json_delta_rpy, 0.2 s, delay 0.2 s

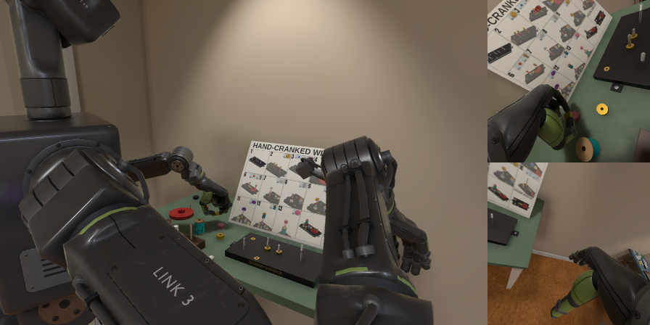R 433 -331 968, -1 0 -100, 100 1 -1, 96, tips 15 -12 123, 21 106 124, 4 106 125, -13 107 122, -28 104 102. L 441 254 849, 0 0 -100, -98 18 0, 4, tips 18 -33 106, 18 -59 108, 7 -44 65, -10 -42 58, -22 -41 52. Base. Camera 17 -589 1264, 52 82 -24, 85 -53 -1

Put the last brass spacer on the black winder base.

{"right": {"position": {"x": 0.1, "y": -0.3, "z": -0.1}}, "left": {"position": {"x": 6.5, "y": -45.1, "z": 3.8}, "rotation": {"roll": 0.1, "pitch": 0.1, "yaw": 0.4}, "grip": 0.00}}
